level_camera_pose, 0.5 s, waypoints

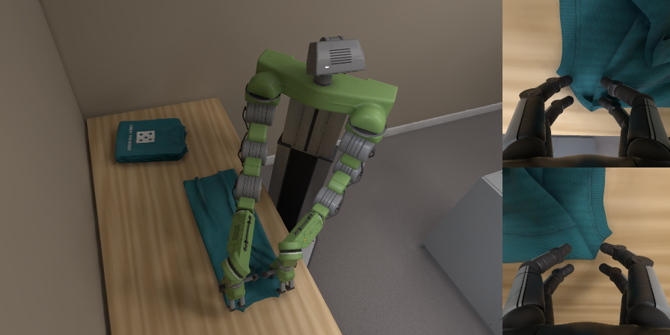R 34 1248 476, 0 100 0, 37 0 -93, 42, tips 19 -29 147, 18 29 147, -18 29 147, -18 -29 147. L 221 1274 556, 0 100 0, -37 0 93, 41, tips 18 28 146, 18 -29 147, -18 -28 147, -18 29 147. Base. Camera 2100, 6 74 67, 100 -8 0
R509812369500600500537500407042t500500500i500500500m500500500r500500500 L555819389500600500463500593041t500500500i500500500m500500500r500500500 B500500500

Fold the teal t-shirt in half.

R510813370500600500537500407041 L558819389500600500463500593041m500501500
